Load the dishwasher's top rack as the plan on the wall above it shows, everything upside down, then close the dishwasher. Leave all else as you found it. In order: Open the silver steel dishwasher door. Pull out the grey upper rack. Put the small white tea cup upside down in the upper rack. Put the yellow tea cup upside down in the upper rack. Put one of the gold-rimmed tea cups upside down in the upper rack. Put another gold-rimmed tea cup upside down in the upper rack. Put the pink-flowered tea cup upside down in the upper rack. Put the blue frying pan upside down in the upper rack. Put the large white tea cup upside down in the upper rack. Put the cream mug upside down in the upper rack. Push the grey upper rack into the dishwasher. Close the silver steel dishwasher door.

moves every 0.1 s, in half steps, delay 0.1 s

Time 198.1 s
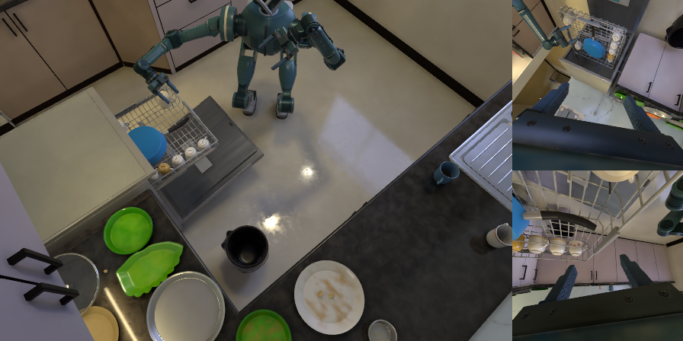C565 R388857522567560457541519589073e381843612 L504766506424559472549523416098e587796535

R533510529498518513460e503508571 L455534467470486463500
R515518543504520518460e510526564 L472524477476492472500
R505520551507520518460e519544556 L480522480480494476500
R500520554507522518463e526550553 L483520483479494475500
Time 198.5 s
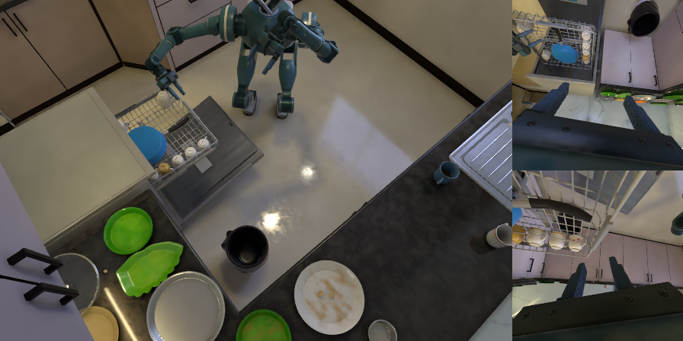C565 R396858526558562447549526583037e382846625 L495772499445568451558489419098e578788536

R488522571508532516500 L495524486471494469500
R473526592512544511500 L513528492461496462500
R453522605512552501500 L531528498456498458500
R442518606510556493500 L540526502456500455500
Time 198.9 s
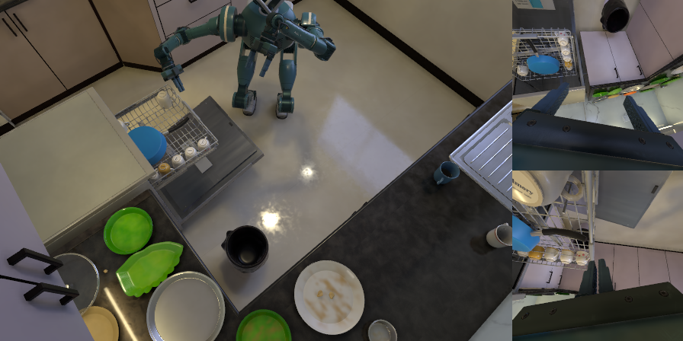C565 R394863541537571440565527571001e390859639 L494777496463566435555459427098e575785537

R436518604509556487500e563532576 L542524503456502455500
R433520605511556485500 L542522503457502457500
R434520608509556484500 L541520505459500461500
R434520608508556486500 L534518505463500466500
